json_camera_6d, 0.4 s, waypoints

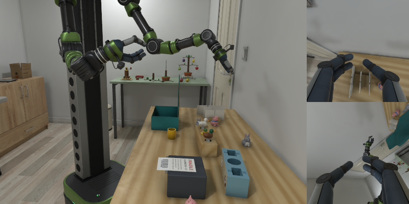R -45 -209 857, 87 -18 46, -26 62 74, 22, tips 0 -20 145, 12 19 147, -12 19 147. L 450 -183 1269, 60 72 34, -1 43 -90, 22, tips 0 20 146, 12 -19 146, -12 -19 146. Base. Camera 423, 1 -97 -24
{"right": {"position": [-0.045, -0.209, 0.857], "rotation": [0.416, 0.763, -0.495, -0.261, 0.622, 0.739], "gripper": 0.022, "thumb": [0.000, -0.020, 0.145], "index": [0.012, 0.019, 0.147], "middle": [-0.012, 0.019, 0.147]}, "left": {"position": [0.450, -0.183, 1.269], "rotation": [0.797, -0.541, -0.269, -0.013, 0.430, -0.903], "gripper": 0.022, "thumb": [0.000, 0.020, 0.146], "index": [0.012, -0.019, 0.146], "middle": [-0.012, -0.019, 0.146]}, "base": [0.000, 0.000, 0.000]}

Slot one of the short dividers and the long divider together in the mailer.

{"right": {"position": [-0.043, -0.208, 0.857], "rotation": [0.422, 0.762, -0.491, -0.266, 0.622, 0.737], "gripper": 0.022, "thumb": [0.000, -0.020, 0.145], "index": [0.012, 0.019, 0.147], "middle": [-0.012, 0.019, 0.147]}, "left": {"position": [0.355, -0.049, 1.307], "rotation": [0.884, -0.434, -0.174, -0.008, 0.357, -0.934], "gripper": 0.022, "thumb": [0.000, 0.020, 0.146], "index": [0.012, -0.019, 0.147], "middle": [-0.012, -0.019, 0.147]}, "base": [0.000, 0.000, 0.000]}
